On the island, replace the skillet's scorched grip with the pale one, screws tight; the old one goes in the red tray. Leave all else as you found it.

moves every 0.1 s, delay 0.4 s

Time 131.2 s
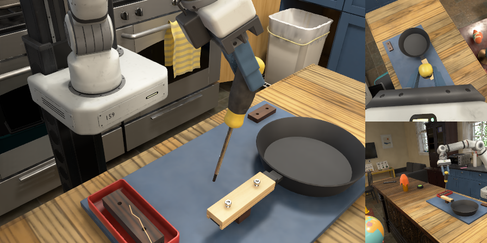C536 R522561357549586514533497406033e457512435

R499506500
hold
hold
hold
R501502501500500500508
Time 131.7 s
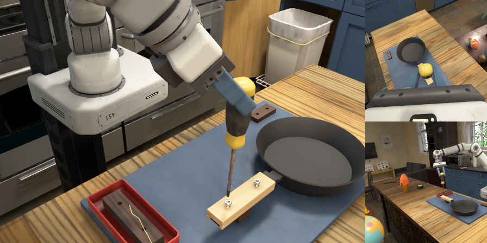C536 R520565350563575519528500404033e454516427

R501505501
R501507500
R501507500
R501507500500500501508
R500505501499500502500
R499505500498500507500
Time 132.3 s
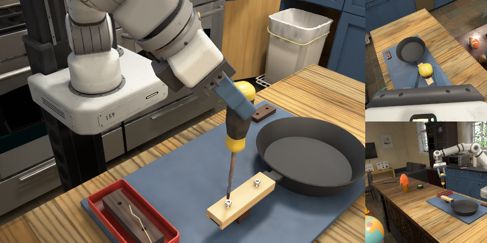C536 R520566350563576519528500404033e454516427

R499506499497500511508
R500506499496499515500
R499505500496499518500
R499503500495500519500
R499501500495500518508
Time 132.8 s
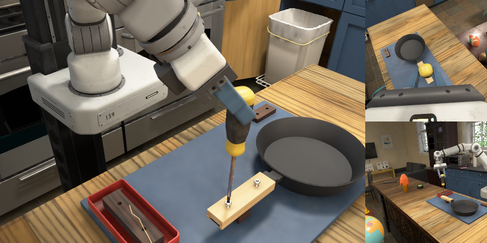C536 R520568350558579517528500404033e454516427

R499501500495500518500
R498501499495500518500
R499502499495500518500
R499501499495500517500
R499502499496500514500
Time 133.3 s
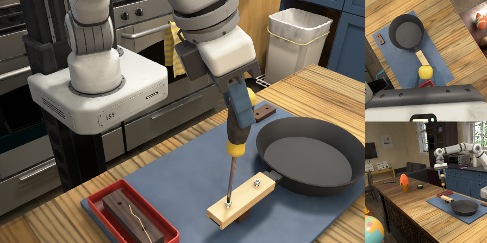C536 R519570350532594509529500404032e461518428

R499502500497500511500
hold
hold
hold
R500502499500500500490
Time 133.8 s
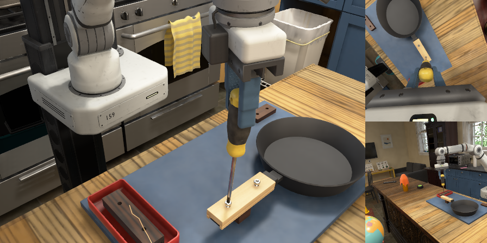C536 R519571350504600501528500404032e468521428

hold
R501502500
R501502501500503500500
R501502501500523500500
R501502500500545499500
R500502499500556499500
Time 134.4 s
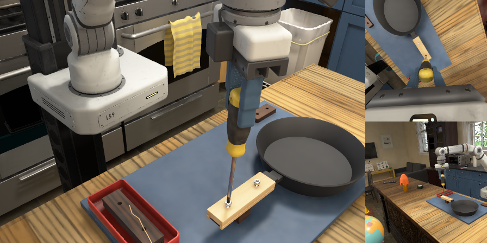C536 R519571350500600500528500404032e470522428

R500502499500559499500
R500502499500559499500
R500502500500559499500
R500502500500559498500
R500502500500559498500
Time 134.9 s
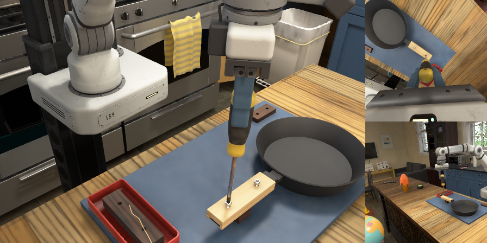C536 R519571350499600499477499403031e470521428

R500502500500559498500
R500502500500560498500
R500502500500560498500
R500502500500559498500
R500502500500559498500
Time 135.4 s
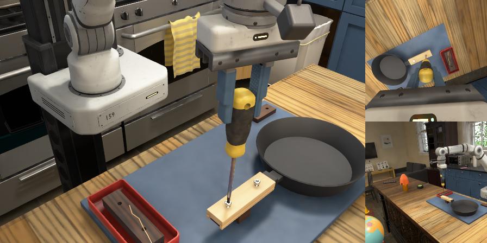C536 R519571349499600499404499471031e470521428

R500502500500559498500
R500502500500559498500
R501502500500559499500
R501502500500560499500
R501502500499560499500
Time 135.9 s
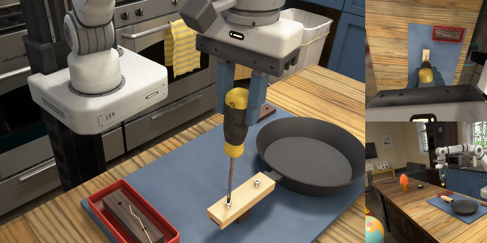C536 R518571350499600500427499569031e470521428

R500502500499559499500
R500502500499555499500
R500502500500536499500
R500502500500515499500
hold
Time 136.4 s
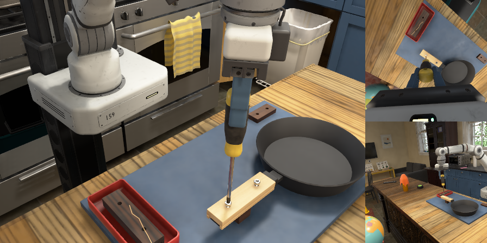C536 R518571350499600500524500597031e470521428

hold
R500500500
R500498500500496500500
R499498500500475500500
R499498500500453500500
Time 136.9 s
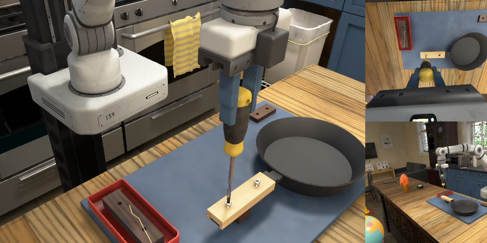C536 R518571350500600500570500572031e470521428

R499499500500441500500
R499499499500439500500
R500499499500438500500
R500499499500438500500
R500500499500438500500
R500500499501438500500
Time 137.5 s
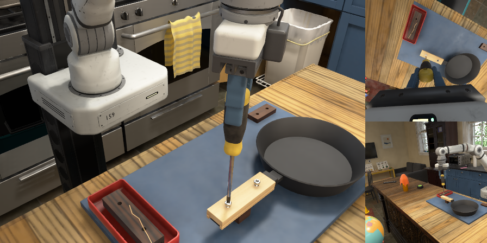C536 R518570350500600500521500598031e469521429

R501500499501438500500
R501500500500438500500
R501500500500438500500
R501499500500438500500
R501500500500438500500
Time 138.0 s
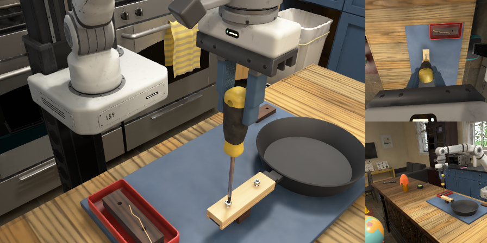C536 R518570349500600500422500563031e470521428

R501500501500438500500
R501500501500438500500
R501499501500438500500
R501499501500438500500
R501499501500438500500
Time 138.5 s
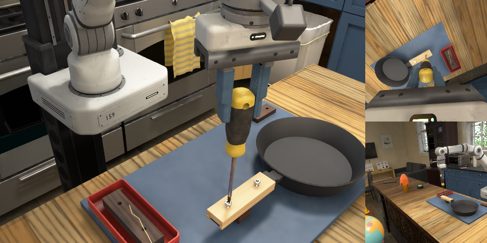C536 R519570349500600500409500458031e470522428

R500500501500438500500
R500500501500438500500
R500500502500438500500
R500500502500442500500
R499502501500462500500
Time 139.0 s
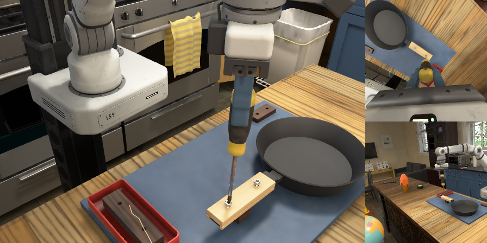C536 R519570350500600500497500400031e470522428

R499503500500489500500
R500503500500522500500
R501503500501547500500
R501502499501560499500
R500502499501563499500
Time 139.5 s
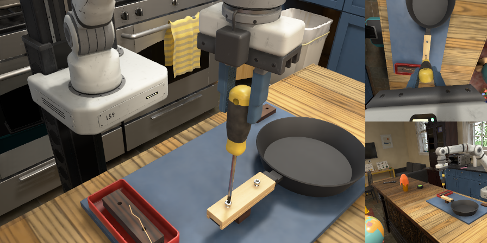C536 R519570350500600500581500442031e470521429

R500502499500563499500
R500502499501563499500
R500502499501563499500
R500502499501563499500
R500502500500563499500
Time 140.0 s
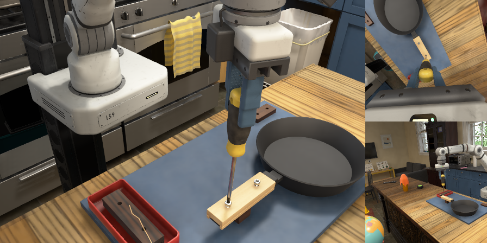C536 R519571350500600500520500402031e470521428

R500502500500563499500
R499502500501563499500
R499502499501563499500
R499502500500563499500
R500502501500563499500
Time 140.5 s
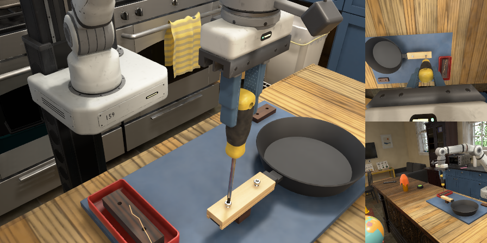C536 R519571349500600500421500438031e470521428

R500502501500563499500
R500502500500563499500
R500502500500563499500
R500502501500563499500
R500502501500564499500
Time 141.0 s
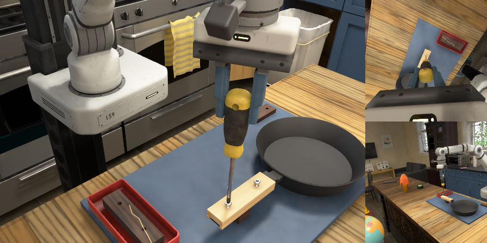C536 R518571350500600500410500543031e470521428

R500502501500564499500
R501502500500563499500
R501502500500559499500
R501502500500538500500
R501502500500516500500
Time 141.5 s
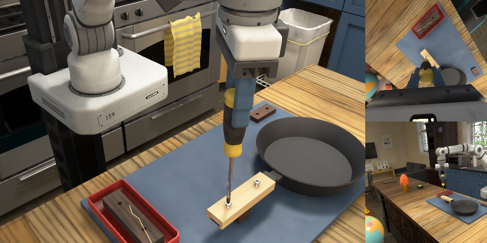C536 R518571350500600500499500600031e469521429

hold
hold
R500500500
R500498500500496499500
R499498499500476500500
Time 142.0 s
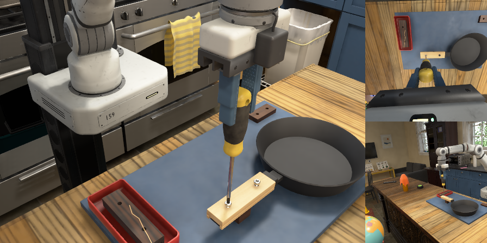C536 R518571350500600500569500572031e469520429

R499498499500453500500
R499499499500441500500
R499499499500438500500
R500499499500438500500
R500499499500438501500
R500500499500438501500
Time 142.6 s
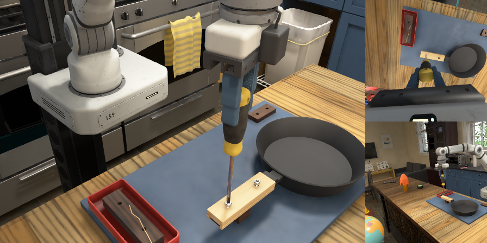C536 R518571350500600500543500590031e469521429

R500500499500438500500
R501500499500438500500
R501499500500438501500
R502500500500438501500
R501500500500438500500
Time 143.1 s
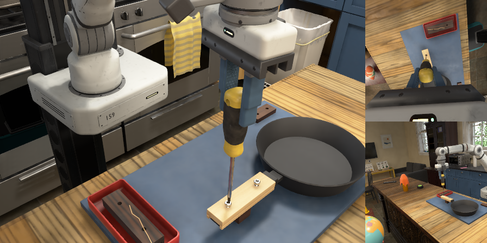C536 R518571349500600500438500579031e469521428

R501500500501438500500
R501500501501438500500
R501500501500438500500
R501499501500438500500
R501499501500438500500
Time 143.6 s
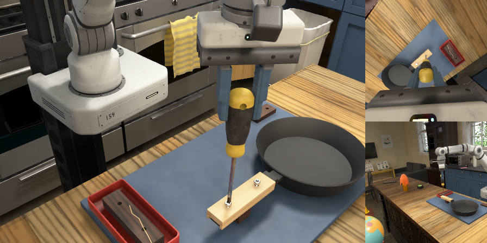C536 R519571349500600500402500479031e470521428

R501500501500438500500
R500500502500438500500
R500499502500438500500
R500499501500438500500
R499500501500442500500
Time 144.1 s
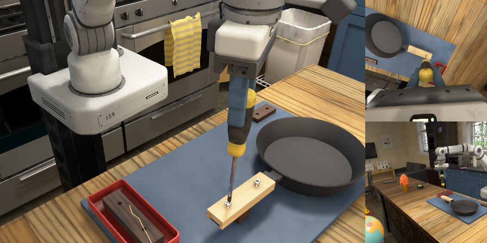C536 R519570349500600500475500403031e470522428

R499502501500462500500
R500503501500489500500
R501503500500522500500
R501503499501547499500
R500502499501560499500
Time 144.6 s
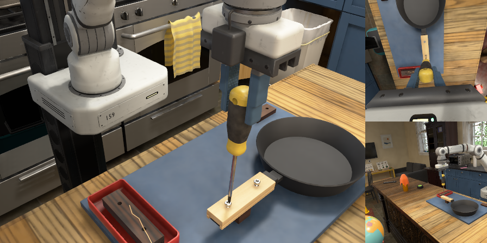C536 R519571350500600500574500433031e470521428

R500502499501562499500
R500502499501563499500
R500502499501563499500
R500502499501563499500
R500502499500563499500
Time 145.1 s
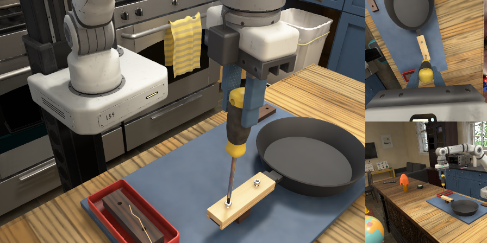C536 R519571350500600500541500409031e470521428

R500502500500563499500
R500502500500563499500
R499502499501563499500
R499502499501563499500
R499502500500563499500
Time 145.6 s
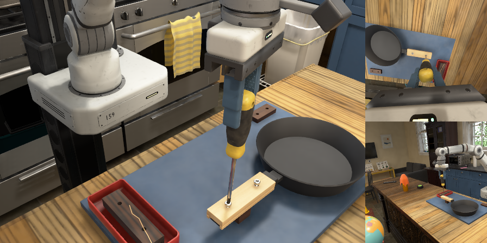C536 R519571349500600500437500423031e470521428

R500502501500563499500
R500502501500563499500
R500502500500563499500
R500502501500563499500
R500502501500563499500
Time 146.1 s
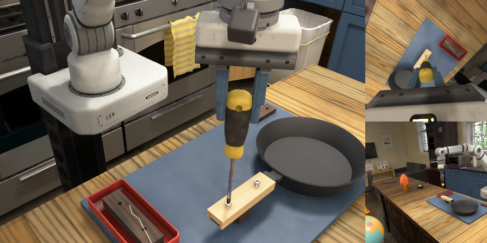C536 R518571349500600500403500522031e470521428

R500502501500563499500
R500502501500563499500
R501502501500563499500
R501502500500559499500
R501502500500538500500
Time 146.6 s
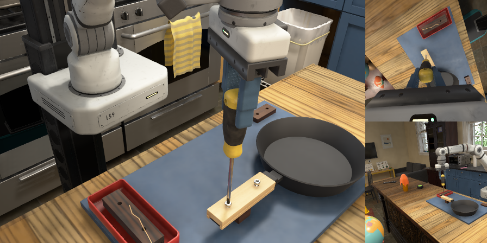C536 R518571350500600500477500597031e469521429

hold
R500502500500503500500
hold
hold
R500500499
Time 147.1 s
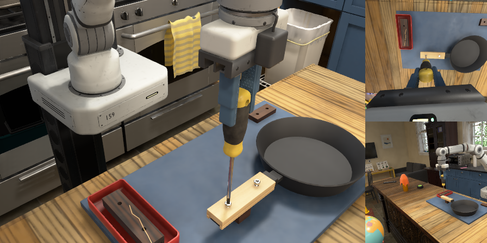C536 R518571350500600500568500574031e469520429

R500498499501496500500
R499498499500476500500
R499498500500453500500
R499498500500441500500
R499499499500438500500
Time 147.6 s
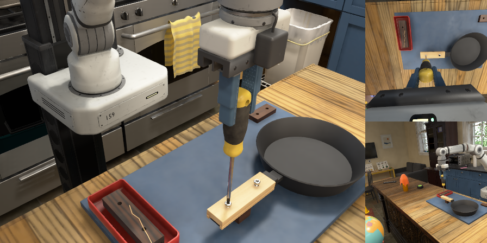C536 R518571350500600500569500572031e469520429

R500500499500438500500
R500499499500438500500
R500499499500438500500
R500500499500438500500
R501500499500438500500
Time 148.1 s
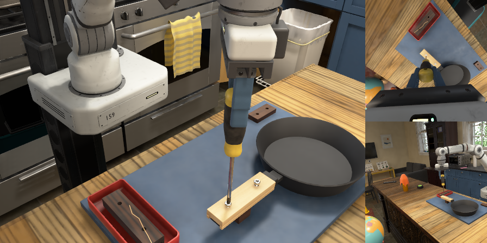C536 R518571350500600500488500599031e469521429

R501500500500438501500
R501500500500438501500
R501500500500438500500
R501499500500438500500
R501500500500438500500
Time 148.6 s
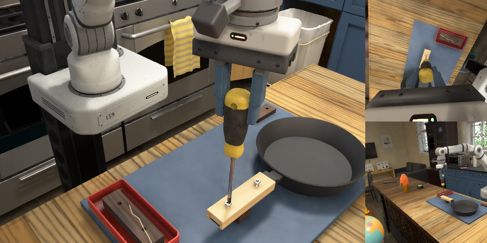C536 R518571349500600500406500534031e469521428

R501500501500438500500
R501500501500438500500
R501500502500438500500
R501499502500438500500
R501499502501438500500
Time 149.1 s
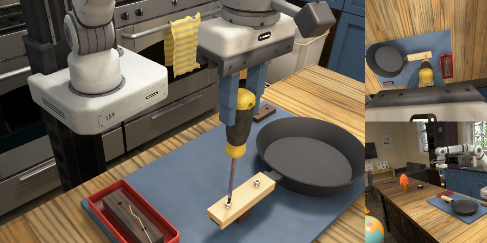C536 R519571349500600500428500431031e470521428

R500500501501438500500
R499500501500438500500
R499500501500442500500
R500502501500462500500
R500504500500489500500
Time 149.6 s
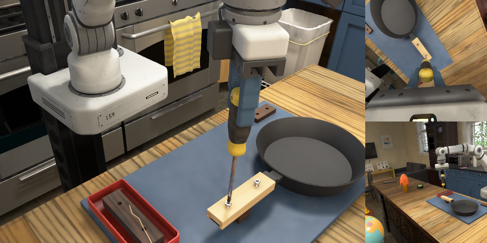C536 R519571350500600500530500405031e470521428

R500503501500522500500
R501502500500547500500
R501502499501560500500
R501502499501563499500
R500502499501564499500
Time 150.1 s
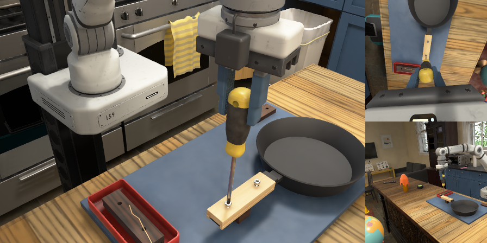C536 R519571350500600500580500440031e470521429

R500502499501564499500
R500502499501563499500
R500502500500563499500
R499502500500563499500
R499502499501563499500
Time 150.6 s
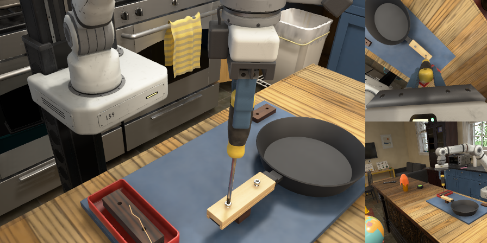C536 R519571350500600500487500401031e470521428

R499502499501563499500
R499502500500564499500
R500502501500564499500
R500502500500563499500
R500502500501563499500
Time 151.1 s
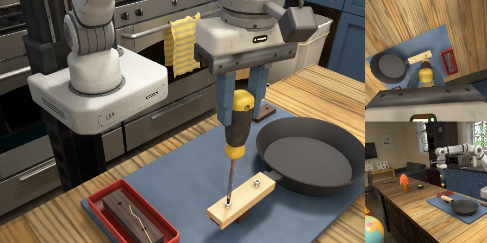C536 R518571349500600500406500467031e470521428

R500502501500563499500
R500502501500564499500
R500502501500564499500
R500502501500563499500
R500502501500563499500
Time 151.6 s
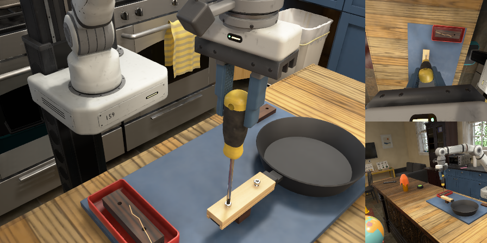C536 R518571349500600500428500570031e470521428

R501502501500563499500
R501502500500559500500
R501502500500539500500
hold
R500502500500504500500
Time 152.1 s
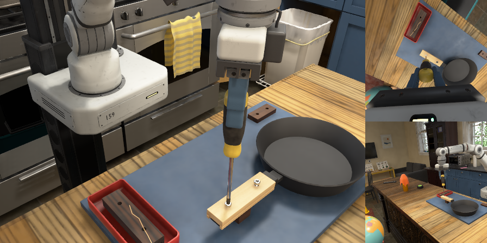C536 R518571350500600500531500595031e469520429

hold
hold
R500500500
R500498500501497500500
R499498499500476500500
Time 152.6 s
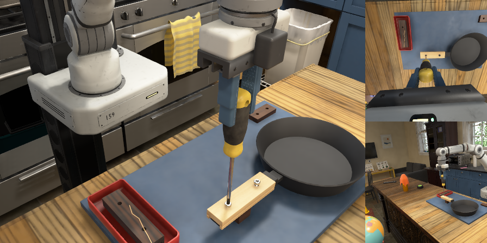C536 R518571350500600500569500572031e469520429

R499498500500453500500
R499498499500441500500
R499499499500438500500
R500500499500438500500
R500499499500438500500
R501499499500438501500
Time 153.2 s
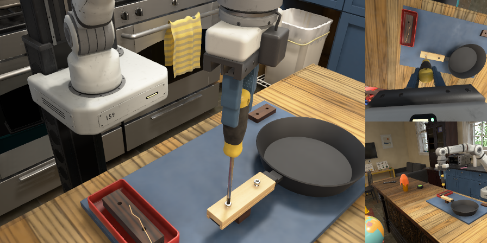C536 R518571350500600500542500591031e469520429

R500500499500438501500
R500500500500438500500
R500500500500438500500
R501499500501438500500
R502500500501438501500
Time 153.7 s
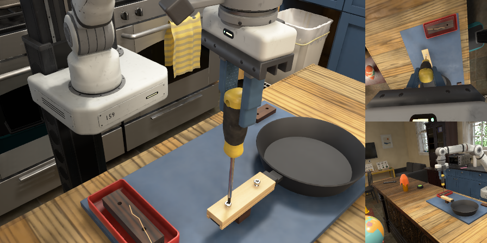C536 R518571349500600500438500578031e469521428

R501500500500438500500
R501500500500438500500
R501499501500438500500
R501500501500438500500
R501500501500438500500
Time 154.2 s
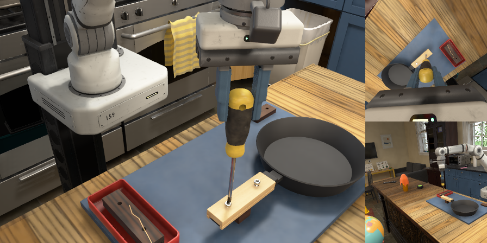C536 R519571349500600500402500479031e470522428

R501500501500438500500
R500500501500438500500
R500499502500438500500
R499499502500438500500
R500500501500442500500
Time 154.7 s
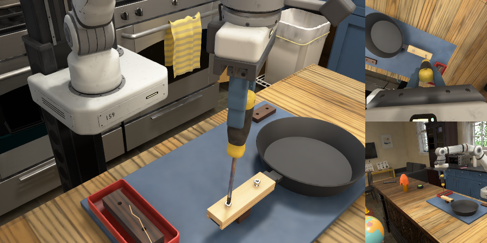C536 R519571350500600500475500403031e470521428

R499502501500462500500
R500503500500489500500
R500503500500522500500
R501502500501547500500
R501502499501560499500
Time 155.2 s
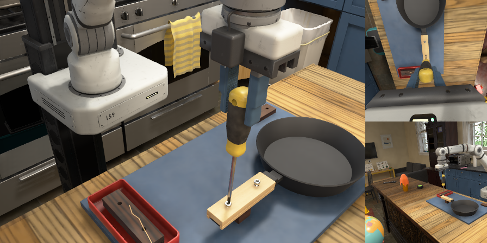C536 R519571350500600500574500433031e470521429

R500502499501563499500
R500502499500563499500
R500502499501563499500
R500502499501563499500
R500502499501563499500
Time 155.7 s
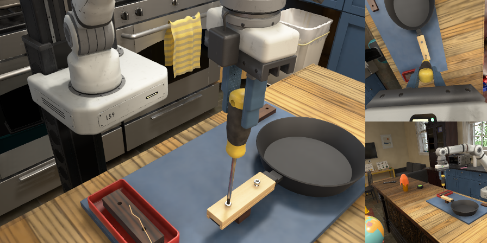C536 R519571350500600500542500409031e470521428

R500502500500563499500
R500502500500563499500
R499502500501564499500
R499502500501564499500
R499502500500563499500
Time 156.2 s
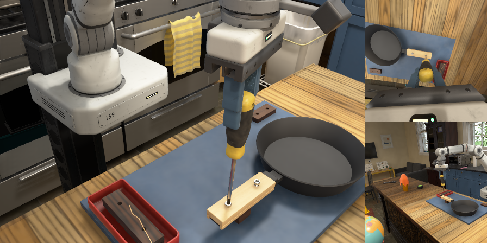C536 R519571349500600500437500422031e470521428

R499502501500563499500
R500502500500563499500
R500502500501563499500
R500502501500563499500
R500502501500563499500
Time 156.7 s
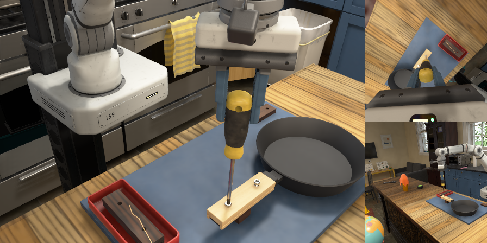C536 R518571349500600500402500522031e470521428

R500502501500563499500
R501502501500563499500
R501502501500564499500
R501502501500559499500
R501502500501538500500
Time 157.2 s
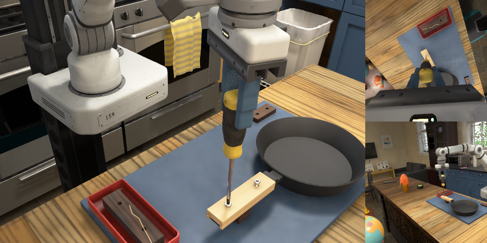C536 R518572350500600500476500597031e469521429

R500502500501516500500
R500502500
hold
hold
R500500500
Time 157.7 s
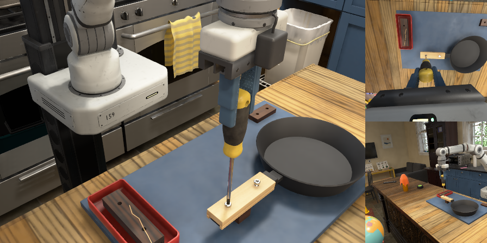C536 R518572350500600500567500574031e469520429

R500498500500496500500
R500498500500476500500
R499498500500453500500
R499499499500441500500
R499499499500438500500
R500499499500438500500
